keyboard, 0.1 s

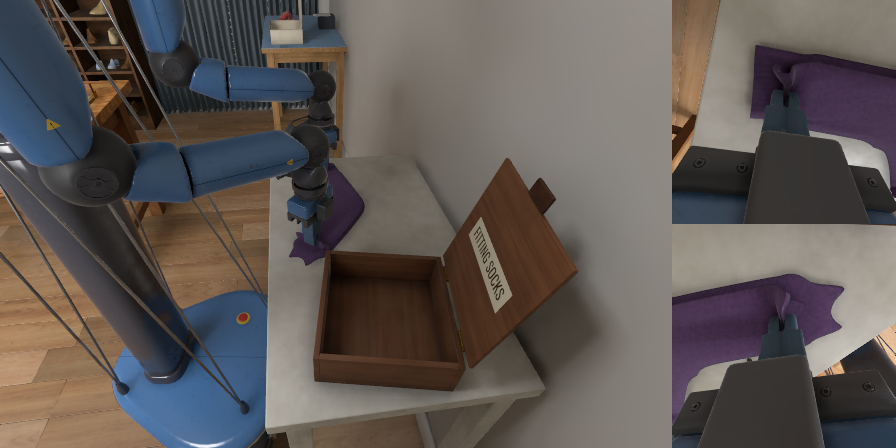R -45 518 542, 0 100 0, -52 0 -85, 4. L -32 519 833, 0 100 -2, 41 -2 -91, 4. Base. Camera 539, 1 66 75, 100 -1 0

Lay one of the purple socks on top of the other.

R> a1 s2 i1 z26 L> w2 k1 z20
